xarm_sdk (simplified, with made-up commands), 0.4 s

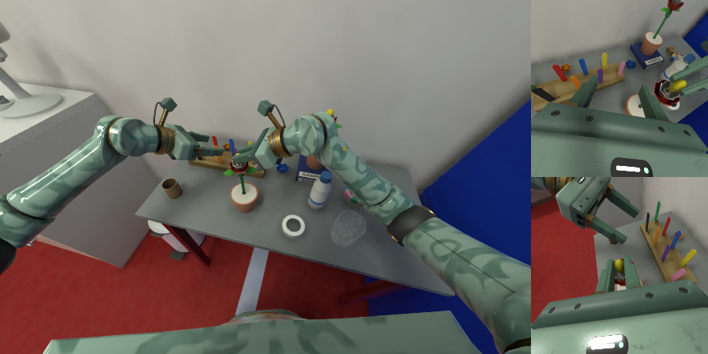R 489 46 255, 32 78 -54, 93 -38 0, 17. L 556 134 241, 51 -65 -56, -79 -62 0, 73. Base. Camera 131 -4 584, 65 -4 -76, -6 -100 0
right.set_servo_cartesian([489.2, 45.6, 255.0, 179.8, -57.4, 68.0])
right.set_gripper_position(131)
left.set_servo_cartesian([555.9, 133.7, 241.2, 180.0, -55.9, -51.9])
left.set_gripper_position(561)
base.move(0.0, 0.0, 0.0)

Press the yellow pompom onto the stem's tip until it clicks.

right.set_servo_cartesian([489.8, 45.6, 250.5, 179.9, -57.4, 67.9])
right.set_gripper_position(81)
left.set_servo_cartesian([555.9, 133.6, 241.1, 180.0, -55.9, -51.9])
base.move(0.0, -0.1, 0.0)
